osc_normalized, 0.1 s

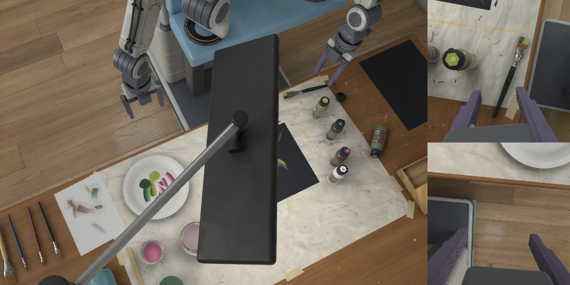R 420 -441 864, 0 0 -100, 0 -100 0, 80. L 546 82 860, 5 -19 -98, -96 -27 0, 45. Camera 956 -507 1903, -32 17 -93, 44 90 2

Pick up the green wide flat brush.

[0.000, 0.000, 0.000, 0.000, 0.000, 0.000, -1.00, -0.004, 0.036, -0.040, -0.018, 0.002, -0.113, -0.13]
